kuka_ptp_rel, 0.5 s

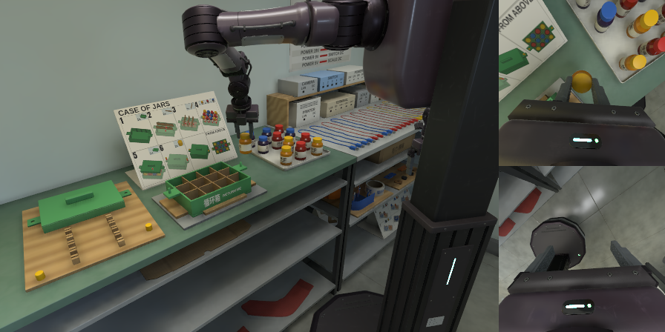R joints -32 -3 5 117 -2 -85 -4, 285 -244 805, 0 0 -100, 0 -100 0, 110. L joints 97 90 -119 111 -49 -9 -88, 436 407 950, 33 -9 -94, -26 -97 0, 37. Torso joints 828. Base. Camera -658 542 1349, 89 -12 -43, -15 -99 -4

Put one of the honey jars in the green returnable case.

R: PTP_REL {A1 0.17, A2 -0.02, A3 0.06, A4 -0.38, A5 -0.02, A6 0.17, A7 -0.04}
L: PTP_REL {A1 2.28, A2 15.95, A3 0.53, A4 -5.06, A5 -3.54, A6 6.79, A7 -18.90}
L: GRIP(0.1)
SET_torso({t1 1.5})
